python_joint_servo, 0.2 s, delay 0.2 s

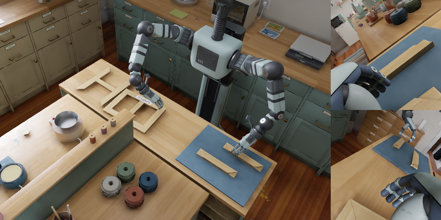R joints 120 21 21 88 -22 -51 -70, 463 -88 84, -32 9 -94, 3 100 8, 47, tips 12 9 104, 17 69 105, 4 70 105, -10 69 102. L joints 141 35 -47 110 -54 -2 -39, 426 423 70, 9 -32 -94, -100 1 -10, 49, tips 13 -9 104, 18 -70 105, 4 -70 105, -10 -70 102. Torso joints 733. Base. Camera 1405 631 1303, -56 -39 -73, -62 78 6
right.servo_j([2.099, 0.361, 0.361, 1.539, -0.376, -0.892, -1.226])
right.gripper.move(0.047)
right.move_thumb(0.012, 0.009, 0.104)
right.move_index(0.017, 0.069, 0.105)
right.move_middle(0.004, 0.070, 0.105)
right.move_ring(-0.010, 0.069, 0.102)
left.servo_j([2.456, 0.618, -0.827, 1.914, -0.937, -0.043, -0.679])
left.gripper.move(0.049)
left.move_thumb(0.013, -0.009, 0.104)
left.move_index(0.018, -0.070, 0.105)
left.move_middle(0.004, -0.070, 0.105)
left.move_ring(-0.010, -0.070, 0.102)
torso.move(0.733)
base.move(0.000, 0.000, 0.000)

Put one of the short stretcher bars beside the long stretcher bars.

right.servo_j([2.098, 0.363, 0.360, 1.538, -0.377, -0.894, -1.227])
right.gripper.move(0.048)
right.move_thumb(0.012, 0.010, 0.104)
right.move_index(0.017, 0.068, 0.105)
right.move_ring(-0.010, 0.070, 0.102)
left.servo_j([2.456, 0.615, -0.827, 1.917, -0.936, -0.041, -0.679])
left.move_index(0.018, -0.071, 0.105)
left.move_ring(-0.010, -0.069, 0.102)
base.move(0.000, 0.042, 0.000)
